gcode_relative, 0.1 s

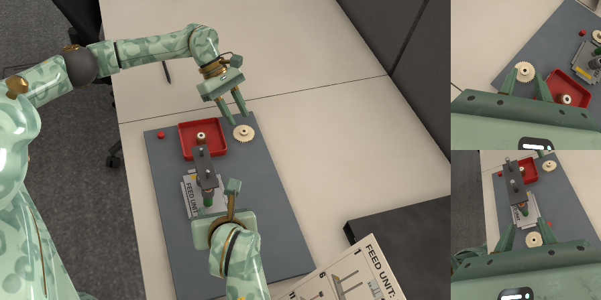R 486 -64 127, 29 65 -70, 92 -40 0, 47. L 702 155 62, 8 -71 -70, -99 -11 -1, 35. Camera 264 -371 866, 35 46 -81, 82 -57 3

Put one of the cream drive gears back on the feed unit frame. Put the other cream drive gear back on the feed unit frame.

T1 G91 G1 X-4.1 Y-12.7 Z-18.2 A0.1 B-0.1 C-2.0 S34.9
T2 G91 G1 X0.1 Y-0.1 Z0.0
